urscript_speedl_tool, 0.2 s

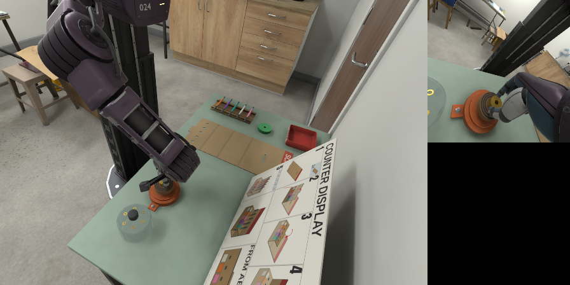R -88 533 378, 0 100 1, -47 -1 88, 12, tips 14 23 104, 13 56 105, 5 38 53, -8 36 47, -18 35 43. Base. Camera 598, 7 70 71, 99 -10 0

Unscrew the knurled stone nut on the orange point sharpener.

speedl(in_tool([0.001, 0.002, -0.001, -0.01, 0.00, 0.20]), a=5)
rq_move(255)
set_thumb([-0.004, -0.035, 0.010])
set_index([-0.005, 0.029, 0.011])
set_middle([0.000, 0.000, 0.000])
set_ring([0.000, 0.000, 0.000])
set_little([0.000, 0.000, 0.000])
set_base([0.000, 0.000, 0.00])
